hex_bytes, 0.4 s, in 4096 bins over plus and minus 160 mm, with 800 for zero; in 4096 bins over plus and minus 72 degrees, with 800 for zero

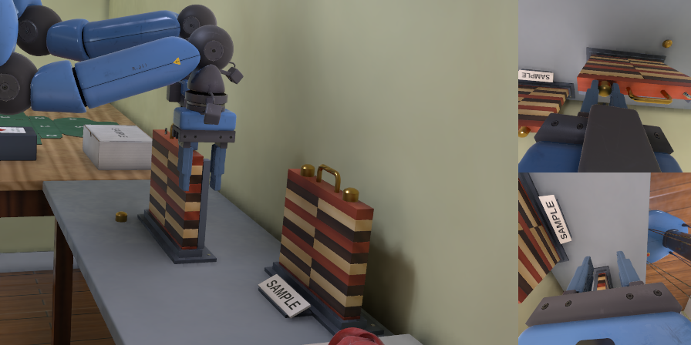R -72 323 1267, -1 100 0, -93 0 -37, 44. L -111 297 1474, 0 100 0, -30 0 95, 24. Base. Camera 520, 2 23 97, 100 -9 0

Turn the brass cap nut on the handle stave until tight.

80080080080080080087F7FC7F78027FA7FC9C4FF8800800800
